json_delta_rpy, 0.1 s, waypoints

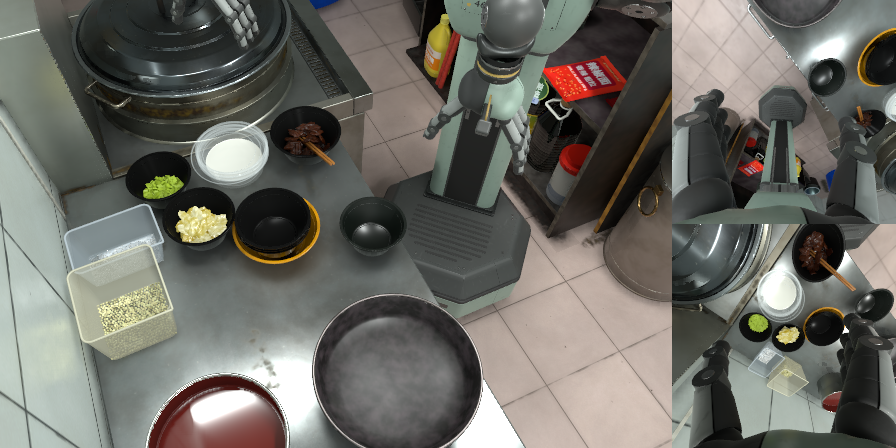R 466 -501 409, 0 0 -100, 0 100 0, 126, tips 0 -75 145, 23 74 147, 0 74 147, -23 74 147. L 559 21 388, 0 0 -100, 0 -100 0, 126, tips 0 76 145, 23 -74 147, 0 -74 147, -23 -74 147. Camera 1235 44 1067, -54 -21 -82, -36 93 0

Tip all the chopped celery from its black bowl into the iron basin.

{"right": {"position": {"x": -6.4, "y": -15.0, "z": -8.1}, "rotation": {"roll": 0.6, "pitch": -5.8, "yaw": -3.4}, "grip": 0.89, "thumb": {"thumb_x": 0.0, "thumb_y": 10.6, "thumb_z": 0.1}, "index": {"index_x": 0.0, "index_y": -10.9, "index_z": 0.1}, "middle": {"middle_x": 0.0, "middle_y": -10.9, "middle_z": 0.1}, "ring": {"ring_x": 0.0, "ring_y": -10.9, "ring_z": 0.1}}, "left": {"position": {"x": -0.1, "y": 9.8, "z": 0.2}, "rotation": {"roll": -0.1, "pitch": -0.1, "yaw": 0.0}}}
